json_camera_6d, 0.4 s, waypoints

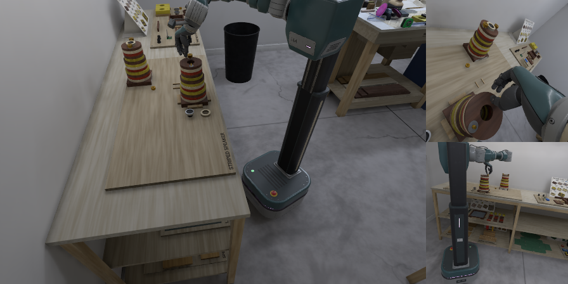R -134 -408 1077, 1 70 72, -59 -57 56, 13, tips 15 33 124, 23 61 125, 6 61 125, -10 40 65, -21 39 59. Base. Camera 1584, -1 -70 -71
{"arm": {"position": [-0.134, -0.408, 1.077], "rotation": [-0.805, 0.428, -0.410, -0.593, -0.575, 0.564], "gripper": 0.013, "thumb": [0.015, 0.033, 0.124], "index": [0.023, 0.061, 0.125], "middle": [0.006, 0.061, 0.125], "ring": [-0.010, 0.040, 0.065], "little": [-0.021, 0.039, 0.059]}, "base": [0.000, 0.000, 0.000]}

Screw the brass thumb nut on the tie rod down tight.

{"arm": {"position": [-0.134, -0.419, 1.066], "rotation": [-0.806, 0.428, -0.409, -0.592, -0.575, 0.564], "gripper": 0.034, "thumb": [0.015, 0.022, 0.124], "index": [0.023, 0.071, 0.125], "middle": [0.006, 0.071, 0.125], "ring": [-0.010, 0.040, 0.067], "little": [-0.021, 0.039, 0.059]}, "base": [0.000, 0.000, 0.000]}
